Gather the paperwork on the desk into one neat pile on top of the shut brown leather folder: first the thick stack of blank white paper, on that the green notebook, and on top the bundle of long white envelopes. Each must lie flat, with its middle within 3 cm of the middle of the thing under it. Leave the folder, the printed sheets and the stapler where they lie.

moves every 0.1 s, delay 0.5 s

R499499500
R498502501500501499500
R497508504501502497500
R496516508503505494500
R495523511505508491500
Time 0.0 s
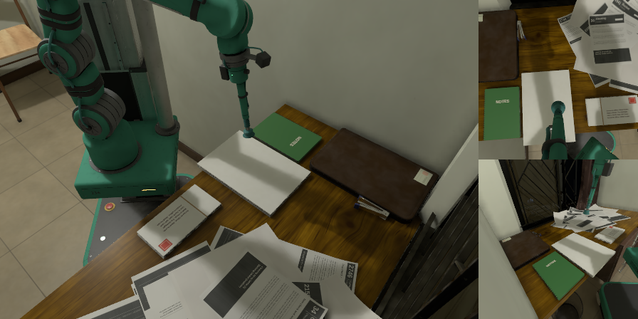C547 R508658417516598485442497419040e403565445

R494527511506510489500
R494528511507512489500
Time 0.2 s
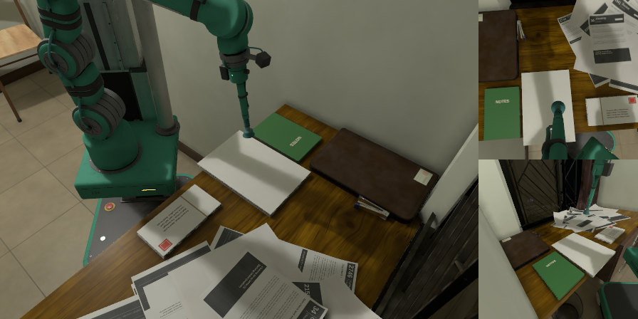C547 R508659417516598485441497419040e402565445

R495530512507514491500
R496532511508515494500
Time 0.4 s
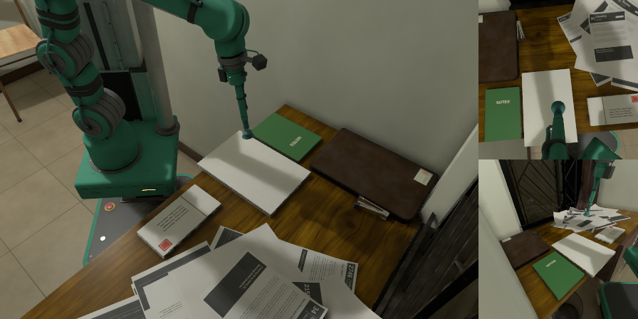C547 R507662419520597486438501421040e400565445

R497534510508514498500
R498534508508512503500
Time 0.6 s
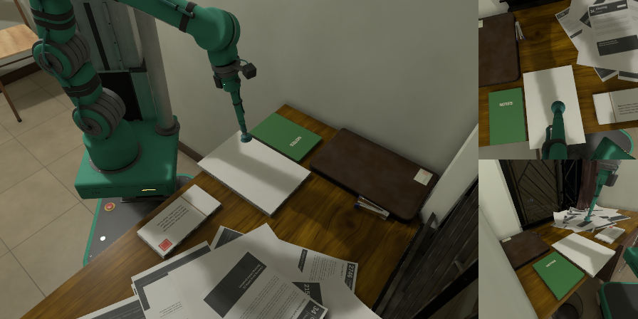C547 R506669421526596489433510427040e395566446

R500528505507509505500
R501519501504506504500
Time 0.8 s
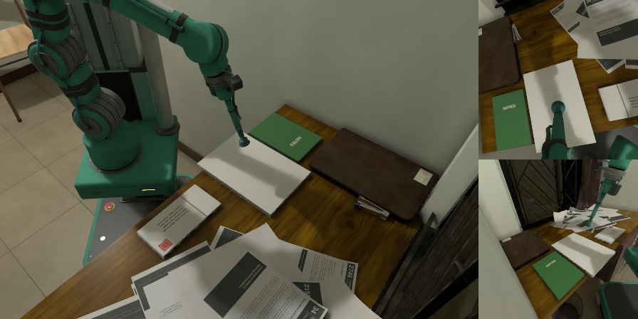C547 R505676424532594491426519435040e393566447

R500510500502503503500
R500503500
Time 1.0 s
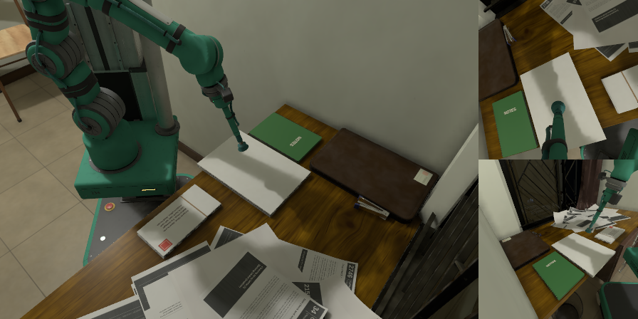C547 R504683426533594493420524445040e395567446

hold
R499499500
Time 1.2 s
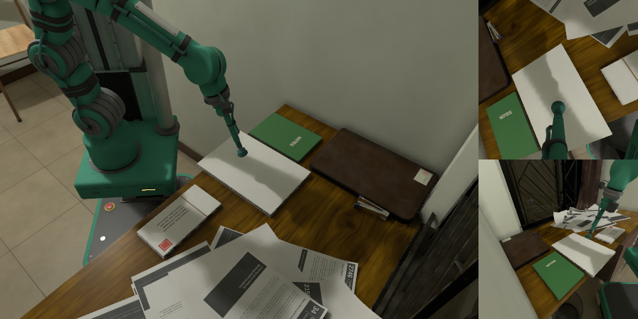C547 R504689427529596495416523451040e398567446

hold
hold
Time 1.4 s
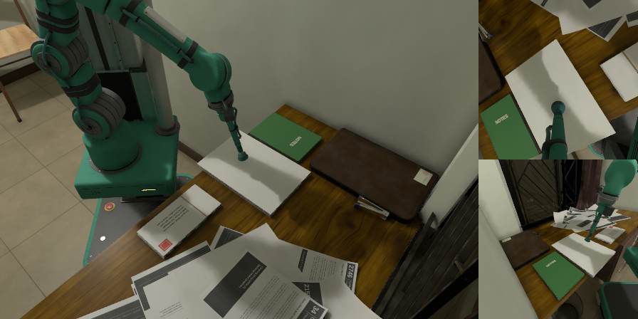C547 R505693428526597497413522455040e405567444

hold
R499498500
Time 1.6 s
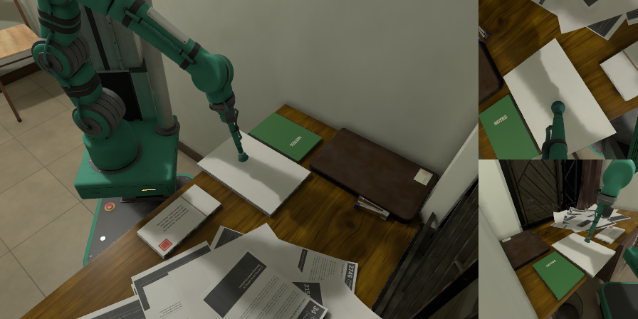C547 R505693428526597497413522455040e405567444

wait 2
R500500500500500500460
R503505501
R507512502
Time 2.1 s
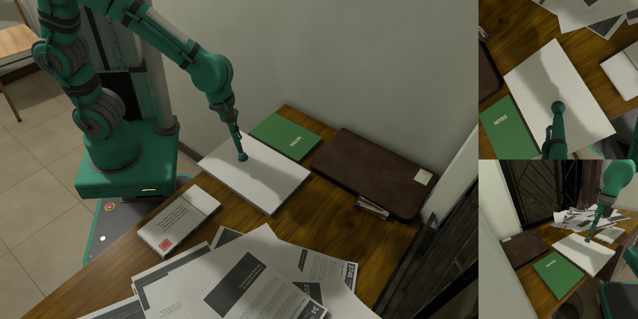C547 R505693428526597497413522455040e405567444

R512521502
R515526501
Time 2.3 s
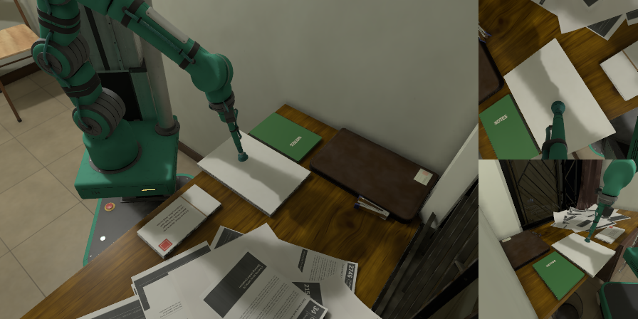C547 R504693428526597497413522455040e405567445

R513523500
R510516499501500499500
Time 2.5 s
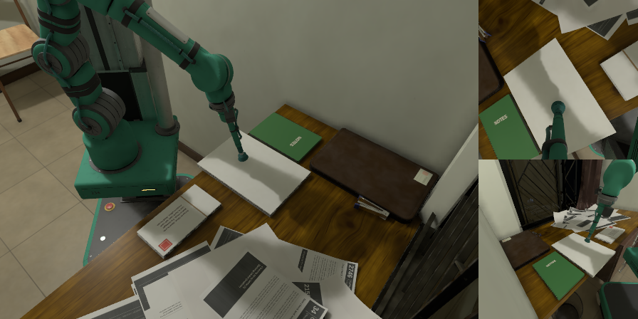C547 R505694428526597497413522455040e406568444

R507512499
R505510499
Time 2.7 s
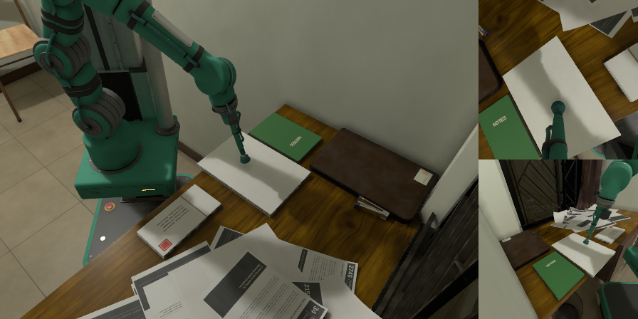C547 R508698429525597497413521455000e411569444

R502508499
hold
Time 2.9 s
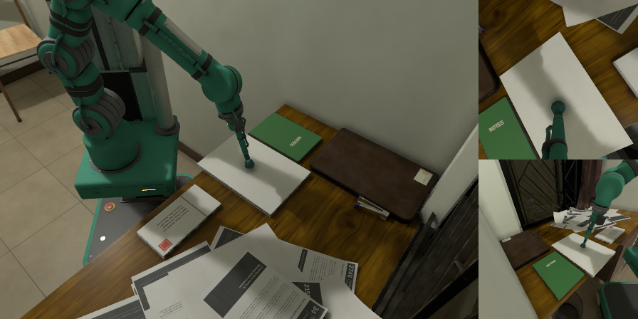C547 R511704429525597497413521455000e417570443

hold
R501506499
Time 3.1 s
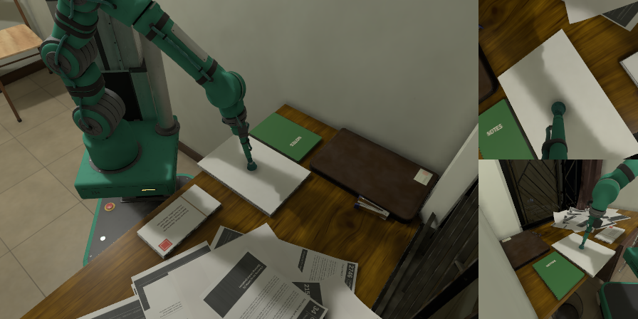C547 R513707429525597498413522455000e421571442

R500502499
R500496499
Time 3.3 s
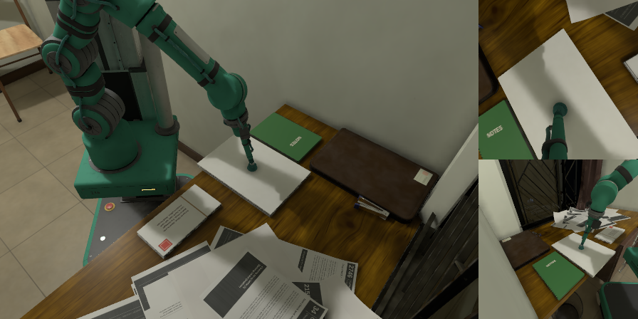C547 R513707428525597498413522455000e421571442

R499488500
R499478500
R500469499
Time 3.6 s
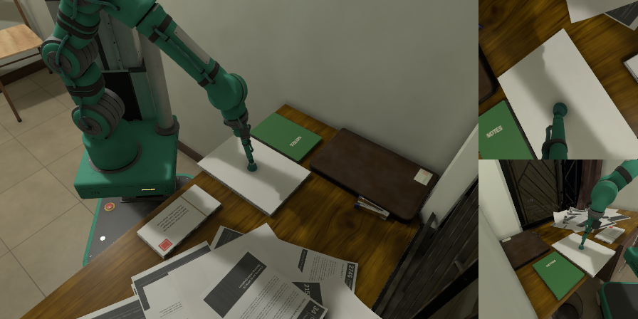C547 R513707428525597498413522455000e422571442

R500466499
R501472499
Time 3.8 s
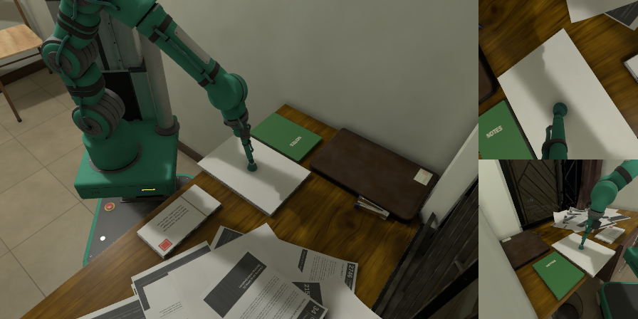C547 R513707428525597498413521455000e421571442

R500482500
R500491500
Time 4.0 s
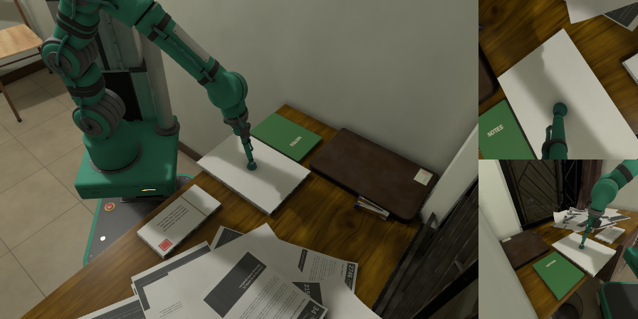C547 R513703429525597498413521456000e419570442

R500495499
hold
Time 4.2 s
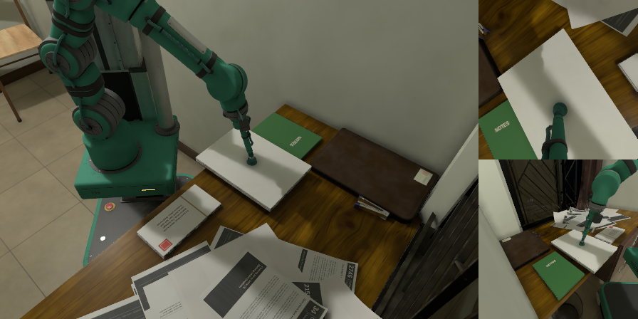C547 R513696428525597498413521455000e415569443

hold
hold
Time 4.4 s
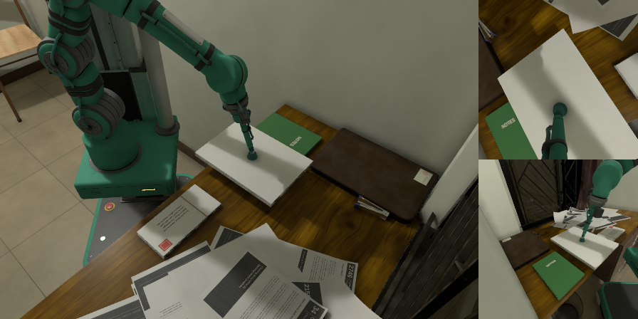C547 R513693428525597498413521456000e414569443

hold
R500498500
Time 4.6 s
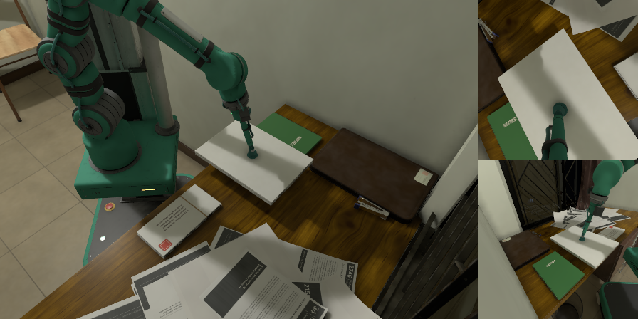C547 R513692428525597498413521455000e413568443

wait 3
R504497499
R510497499
R519497499
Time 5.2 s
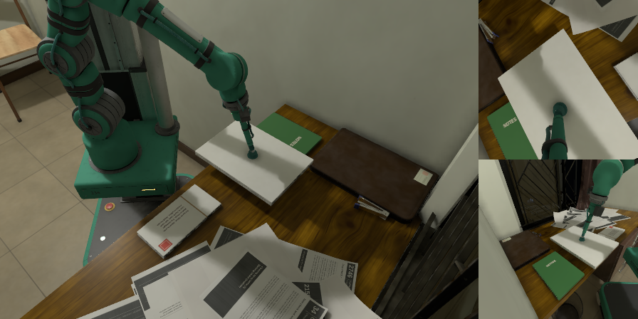C547 R513692428525597498413521455000e413568443

R527496498500500498500
R536495498
R544495498
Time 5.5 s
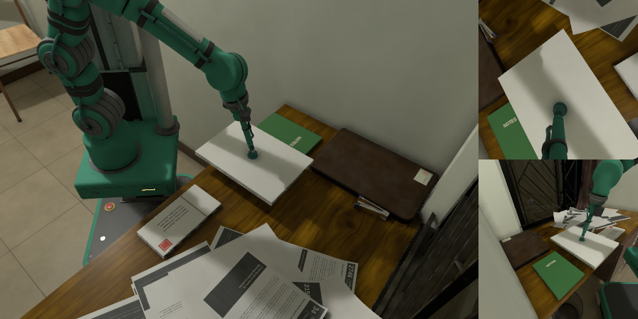C547 R513692428525597498413521455000e413568443

R549495498
R551495497
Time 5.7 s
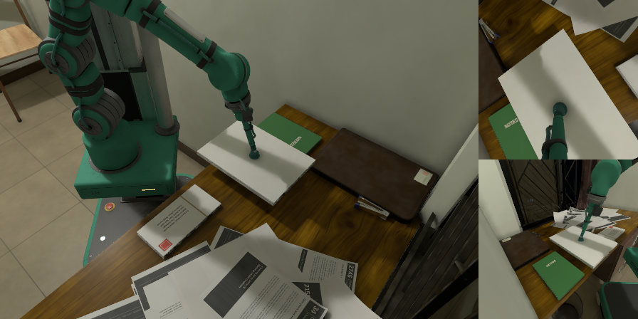C547 R516692428525597498413521456000e417569443

R551495497
R550496497
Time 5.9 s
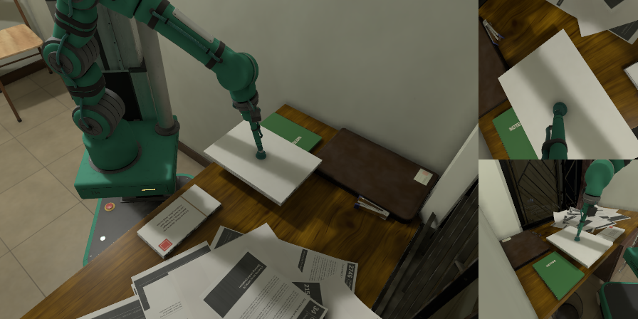C547 R523692428525597498413522456000e423570442

R550496497
R551496497
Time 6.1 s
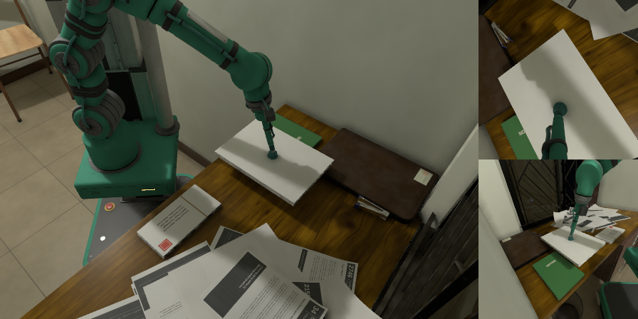C547 R534691428525597498413521456000e433573441

R549496498
R547497498
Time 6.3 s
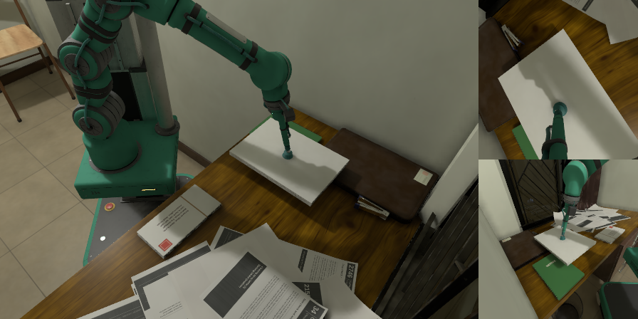C547 R543691427525597498413521456000e438575440

R544497498
R541497498499499498500
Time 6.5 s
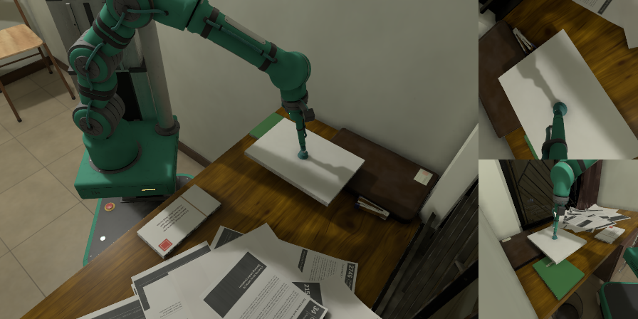C547 R557691427525597498413521456000e452582439

R537497498
R533499497
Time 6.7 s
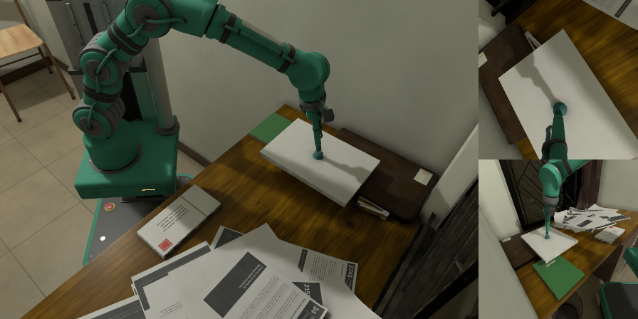C547 R566691427525597498413521456000e456585439

R529500497
R527500498
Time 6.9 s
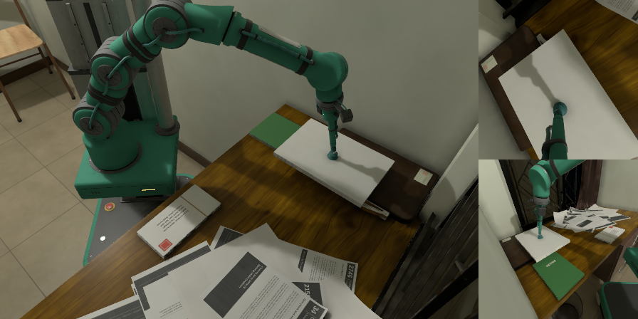C547 R579691426525597498413521456000e469595438

R525503499
R522507499500500498500
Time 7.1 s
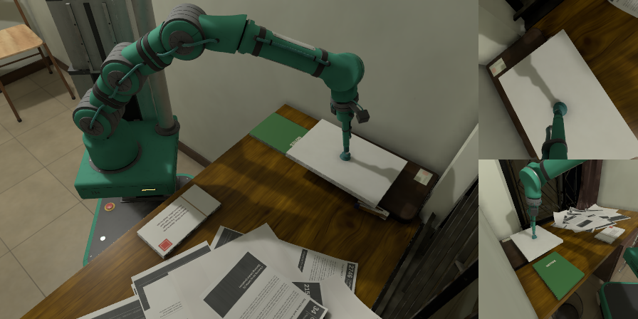C547 R588691426524597497413521455000e476602438

R516510499
R509510499
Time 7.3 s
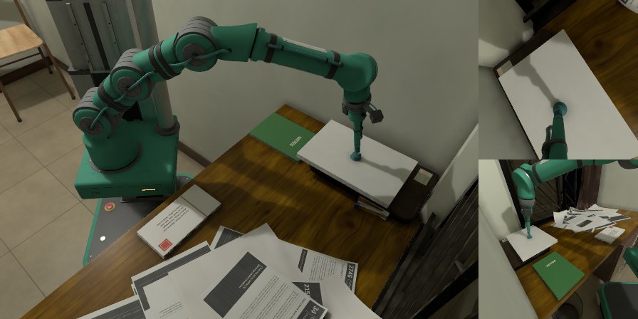C547 R595692426525597497413521455000e482610437

R503508499
R500505499
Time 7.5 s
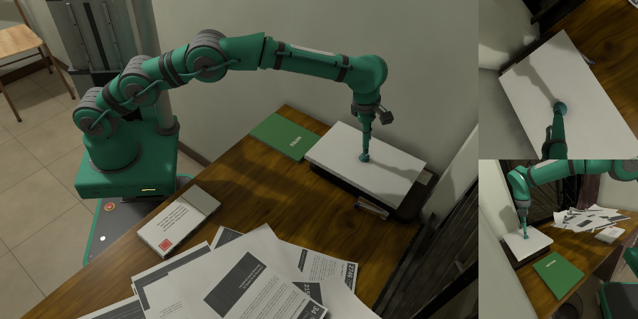C547 R599692426525597497413521455000e484614437

R500502499
R500505499500500500530
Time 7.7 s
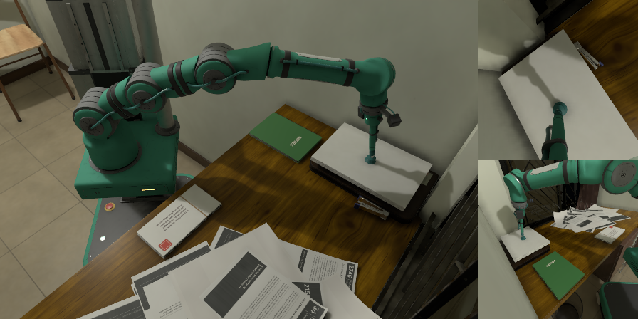C547 R604695426525597497413521455000e489622437

R500506499
hold
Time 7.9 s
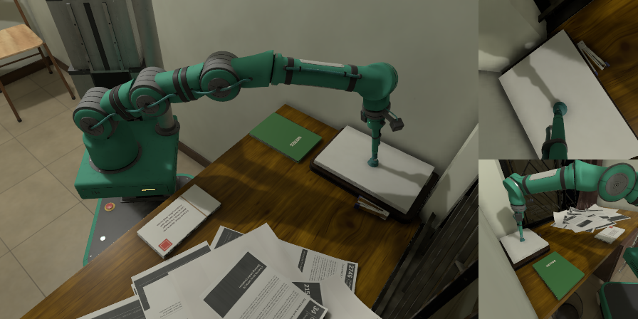C547 R606698426526597497414522455000e491626437

hold
hold
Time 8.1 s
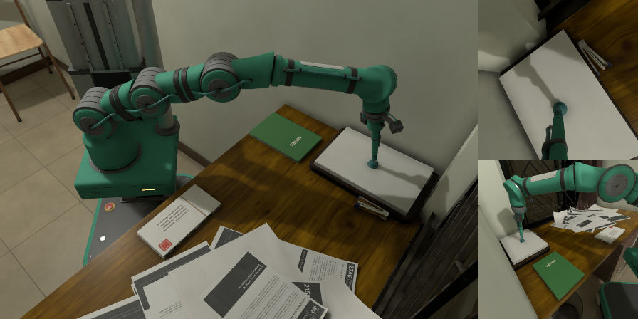C547 R606699426526597497414522455000e491627437

hold
hold
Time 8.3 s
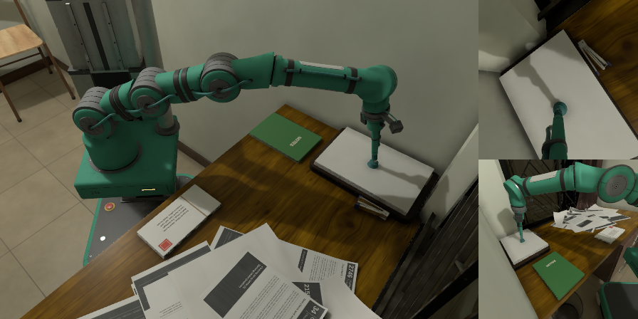C547 R606699426526597498414522455000e491627437

hold
R497496500500500499500
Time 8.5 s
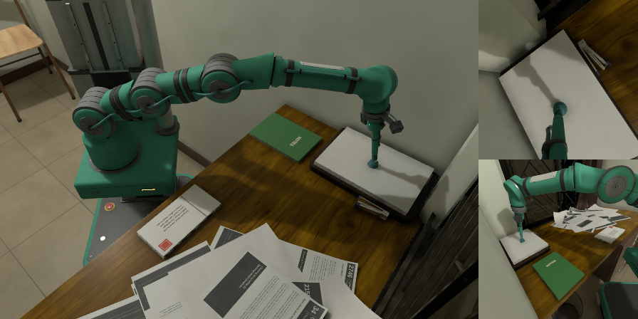C547 R606699426526597498414522455040e491627437

R495490500500500498500
R493483501500500495500
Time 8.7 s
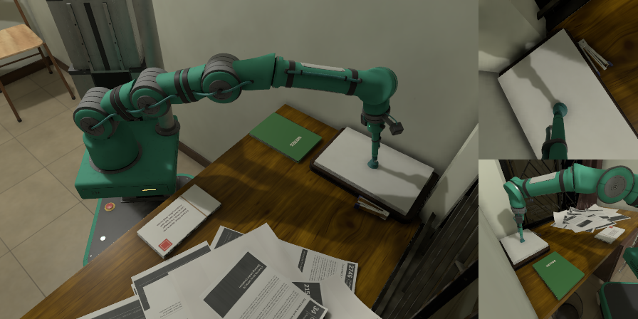C547 R607700425526597497414522455040e491627437

R491479502499500493500
R489475503499500493500
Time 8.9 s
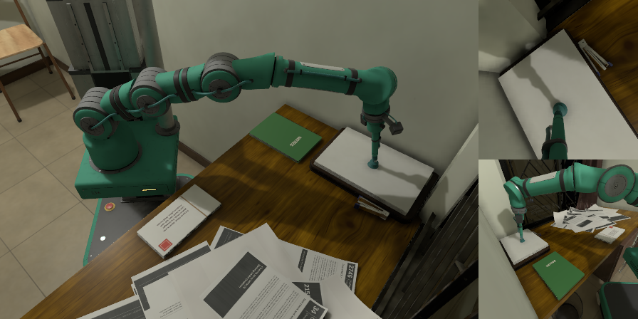C547 R607700425526597497414522455040e491627437

R486481506500500494500
R483486508500500493500
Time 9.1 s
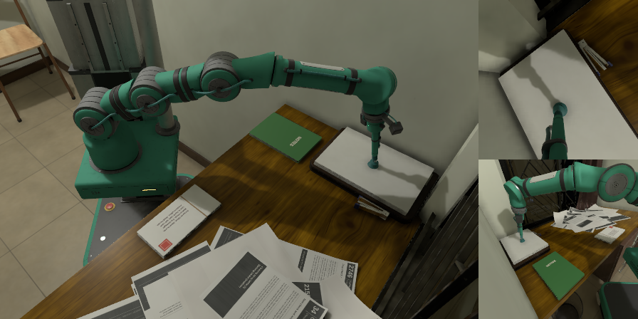C547 R606699425527596497414522455040e490625437

R482489509500500493500
R482489510500500493500
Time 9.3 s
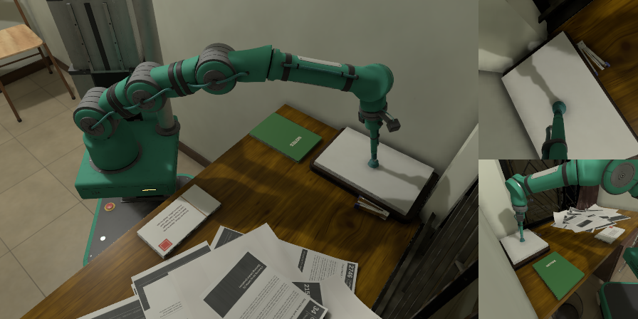C547 R605695426531595497415527455040e483613437

R480491511500500493500
R476492513500500492500
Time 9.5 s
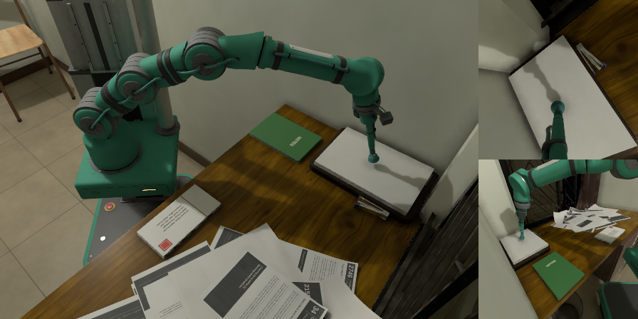C547 R603691426535593496416530455040e480608438

R473495515500500491500
R470496517501500491500
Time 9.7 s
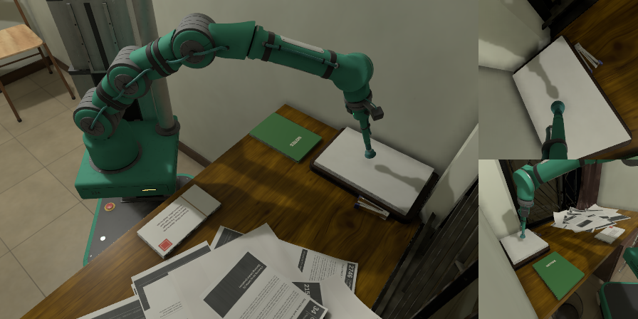C547 R598687428542591496418536455040e470597440

R468497519502500490500
R465498521502500489500
